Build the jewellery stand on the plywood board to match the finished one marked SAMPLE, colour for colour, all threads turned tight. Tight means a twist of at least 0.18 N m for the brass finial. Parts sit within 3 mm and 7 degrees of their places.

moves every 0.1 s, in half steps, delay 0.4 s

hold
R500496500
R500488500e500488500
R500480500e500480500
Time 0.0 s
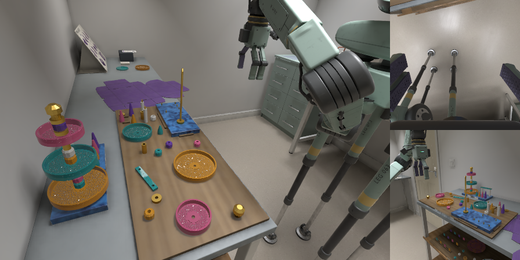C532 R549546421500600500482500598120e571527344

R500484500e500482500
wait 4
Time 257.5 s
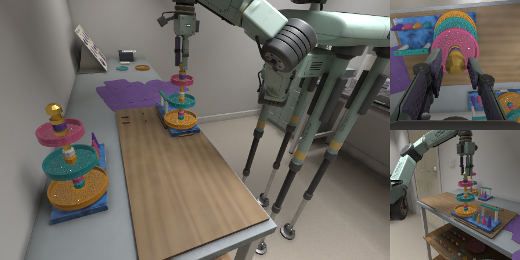C532 R493543430500600500540500408036e558517378

R500500500500388500500e500500500
R500500500500394500500e500500500
R500500500500430500500
hold
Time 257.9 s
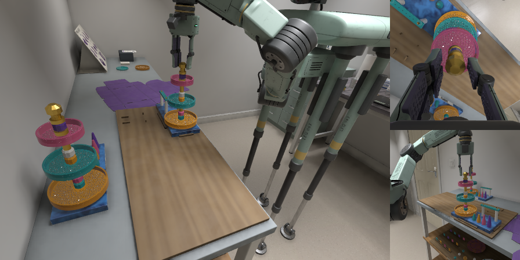C532 R493543430500600500593500463036e558517378

Re496504499
hold
hold
R502500501501502498464
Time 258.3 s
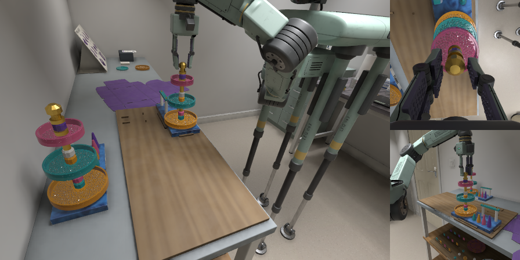C532 R493543430500600500596500529036e559516378

hold
R500500500500504500500
R500500500500512500500
R500500500500548500500
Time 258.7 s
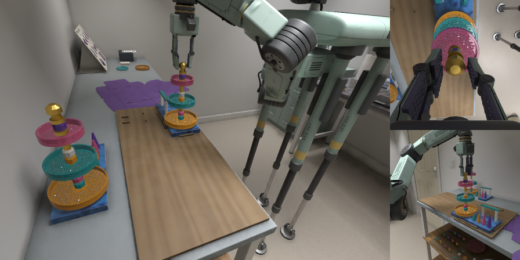C532 R493543430500600500595500531036e558517378

R500500500500588500500
R500500500500610500500e462542488
R500500500500616500500e477526494
R500500500500614500500e492508497
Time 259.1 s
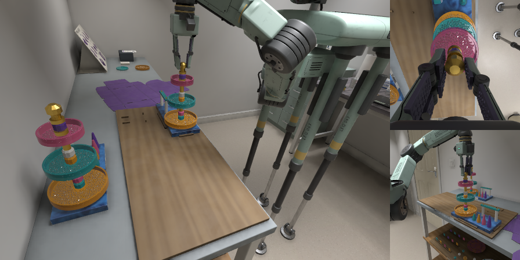C532 R493543430500600500596500527026e558517378

R500500500500616500500e500500500
R500500500500616500500e502498501
R500500500500616500500e502500501
R500500500500616500500e500500500
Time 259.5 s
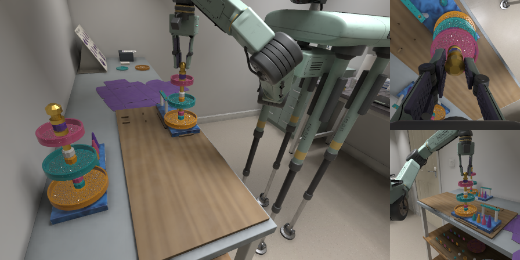C532 R493543430500600500592500460026e551524376

R500500500500616500500e500500500
R500500500500614500500e500500500
R500500500500616500500e500500500
R500500500500618500500e498500499
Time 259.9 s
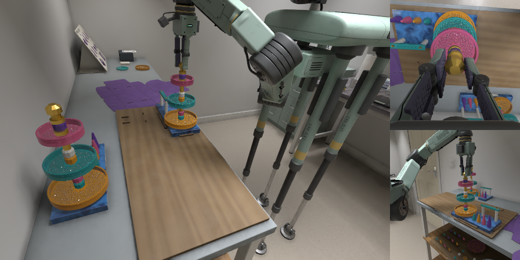C532 R493543430500600500534500406026e551524376

R499500502500616500500e498500499
R499500502500616500500e500500500
R499500502500616500500e499500502
R500500500500616500500e500500500
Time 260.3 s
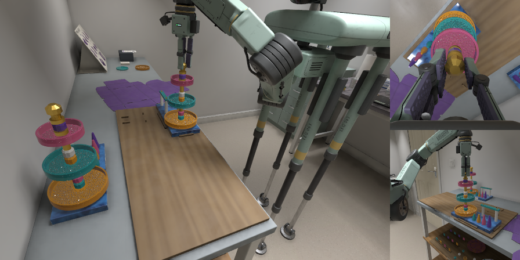C532 R493543430500600500454500411026e551524376

R502500501500618500500e498500499
R502500501500616500500e498500499
R502500501500618500500e499500502
R500500500500616500500e499500502
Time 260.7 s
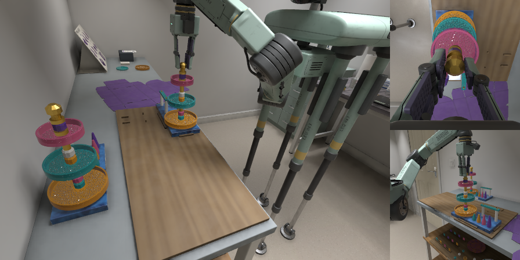C532 R493543430500600500407499462026e551525375

R500500500500612500500e497500501
R502500501500604500500e498500499
R502500501500592500500e500500500
R502500501500578500500e499500502
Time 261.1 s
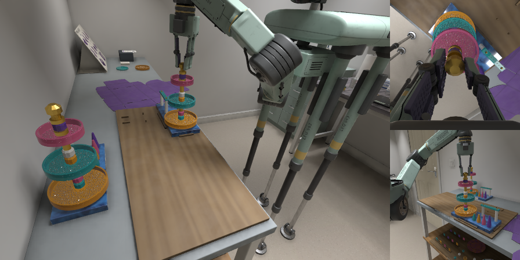C532 R493543430499600500414499551026e551525375

R502500501500562500500e499500502
R502500501500538500500
hold
hold
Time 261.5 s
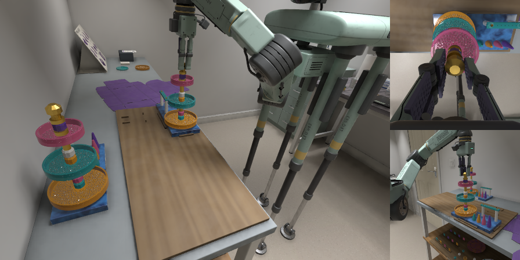C532 R493543430499600500469500595026e551525375

hold
R500498500500524500500e500498500
R500498500500546500500e500498500
R500498500500558500500e500500500
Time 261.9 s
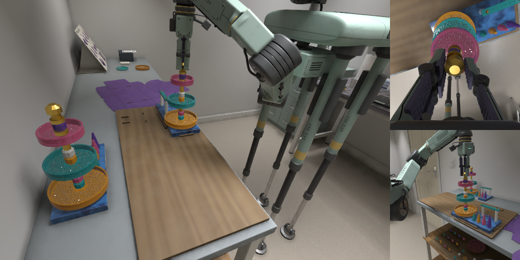C532 R493543430499600500497500600026e551525375

R500498500500554500500e498502499
R500498500500536500500
hold
hold
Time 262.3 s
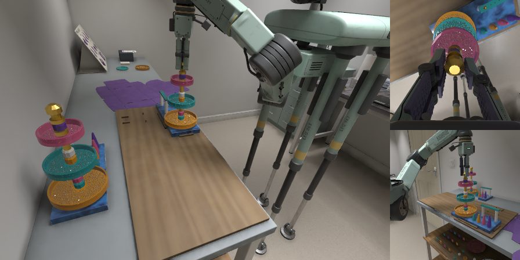C532 R493543430500600500512500599026e551525375

hold
hold
hold
hold
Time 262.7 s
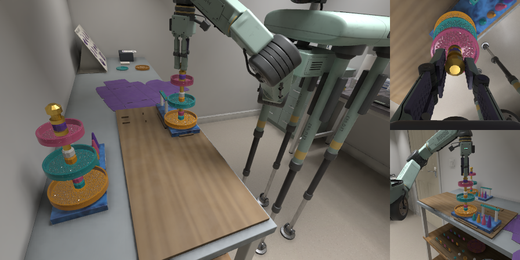C532 R493543430500600500536500593026e551525375

R500496500
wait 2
R500496500500500500510
R500496500500494500500
R500496500500464500500e521476508
R500500500500432500500
R500500500500412500500e533466510
R500500500502412501500e518482504
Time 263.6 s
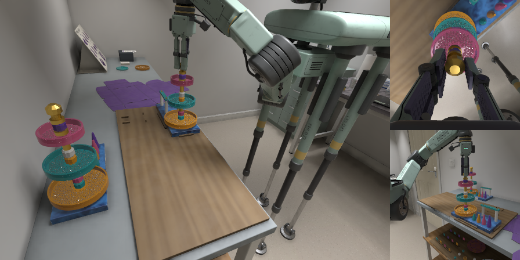C532 R493543430500600500536500593028e551525375

R500500500502412501500e504498500
R500500500500416500500e504496501
R500500500500444500500
R500500500500478500500
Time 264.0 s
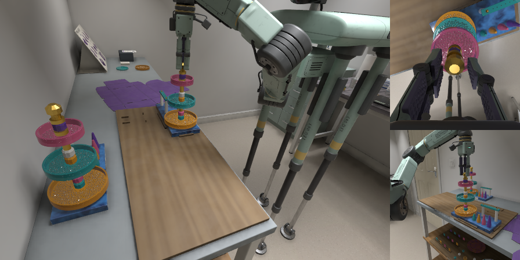C532 R493543430500600500490500599036e556520377

hold
hold
hold
hold
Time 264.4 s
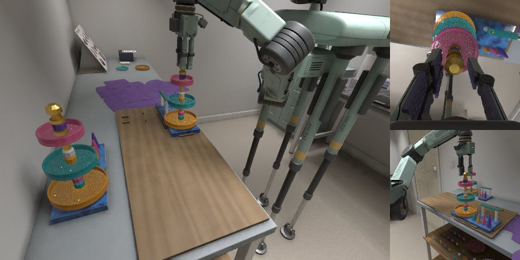C532 R493543430499600500445500584036e557518377

hold
R500502500
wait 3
R501500498500502500464
hold
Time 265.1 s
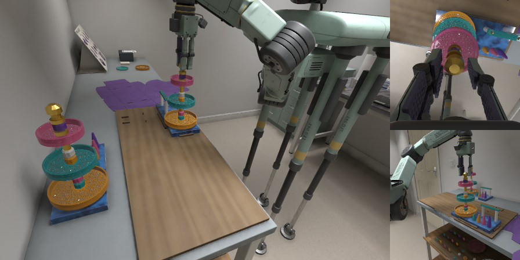C532 R493543430499600500445500584036e557518377

R500500500500504500500
R500500500500508500500
R500500500500526500500
R500500500500544500500
R500500500500556500500
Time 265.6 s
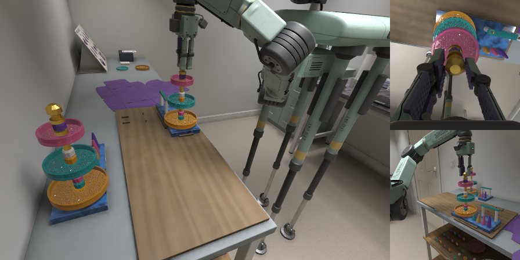C532 R493543430499600500446500584027e557518377

R500500500500554500500
R502498501500536500500
hold
hold
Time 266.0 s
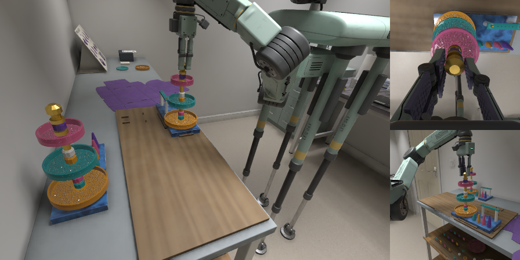C532 R493543430500600500465500594026e555521376

R500498500
R500498500500502500524
hold
hold
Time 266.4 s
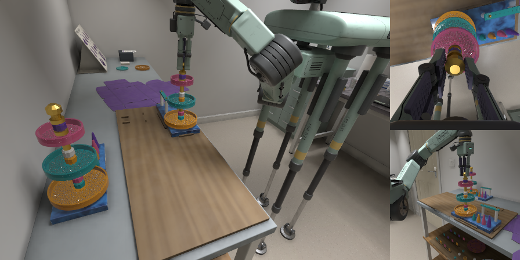C532 R493543430500600500484500599026e551525375

hold
hold
hold
R502500501
R509500499
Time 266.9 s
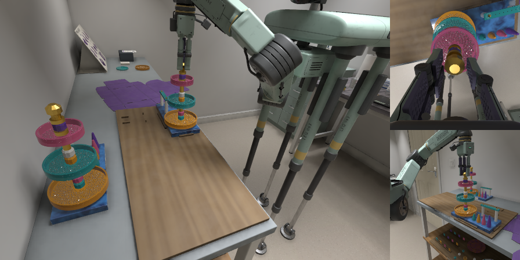C532 R493543430500600500485500599033e551525375

R521498495
R540498483e539498482
R555500467e561500473
R554500441e577500471
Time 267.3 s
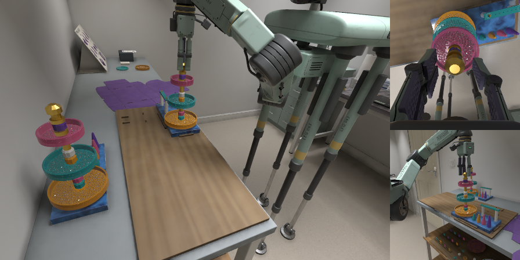C532 R493543430500600500485500599050e551525375

R544500422e582500475
R528498406e583496482
R517496402e574494489
R507496407e557492495
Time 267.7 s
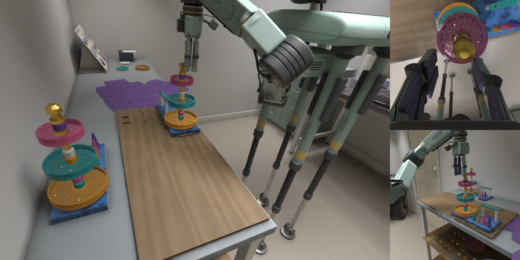C532 R500543426499600500485500599050e559525372

R503496418e541492498
R500498442e525494501
R499498463e515496501
R500498483
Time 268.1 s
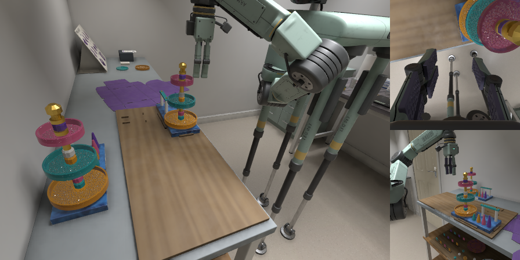C532 R507542409499600501485499599050e575525368

hold
R500500500
hold
hold
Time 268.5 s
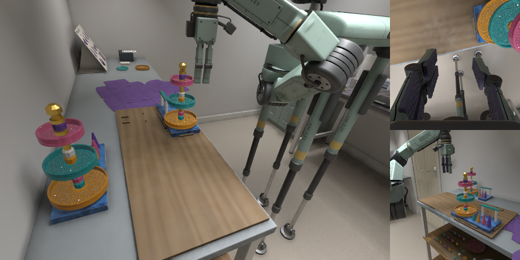C532 R507542396500600501485499599050e582524367

hold
hold
hold
hold
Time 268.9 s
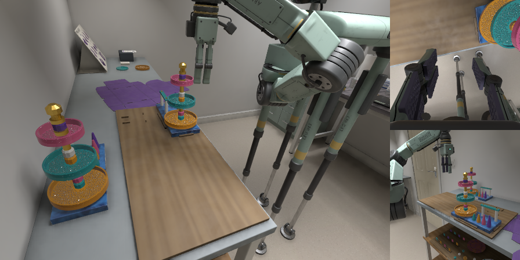C532 R507542395500600500485500599050e582524367

hold
hold
hold
hold
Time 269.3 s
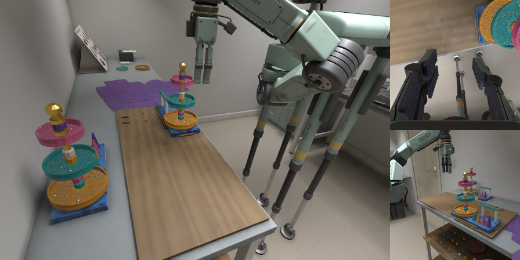C532 R507542395500600500485500599050e582524367

done
